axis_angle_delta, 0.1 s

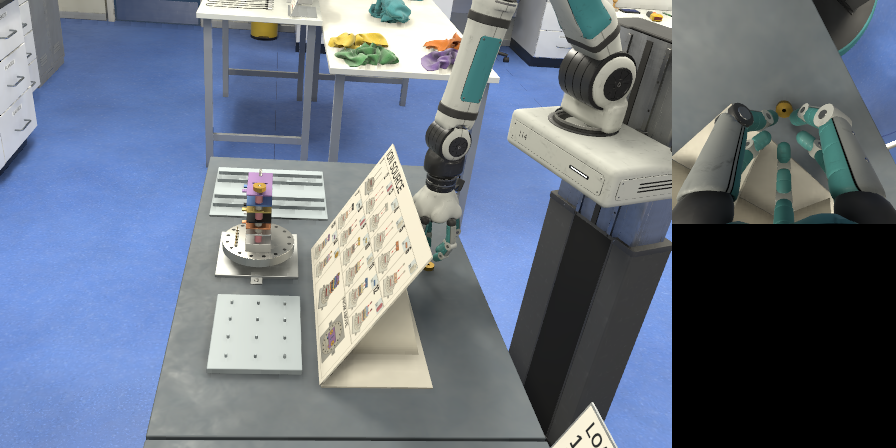R 391 8 57, 0 0 -100, 35 94 0, 34, tips 0 -25 147, 24 -8 146, 14 20 146, -15 20 146, -24 -8 146. Base. Camera 1068 1027 793, -35 -79 -50, -93 37 8

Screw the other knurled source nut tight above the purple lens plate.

position: -0.4 -0.3 -0.8; rotation: 0.01 0.11 -0.99 0.1; gripper: 3.4; thumb: 0.0 0.0 0.0; index: 0.0 0.0 0.0; middle: 0.0 0.0 0.0; ring: 0.1 0.1 0.0; little: 0.0 0.0 0.0
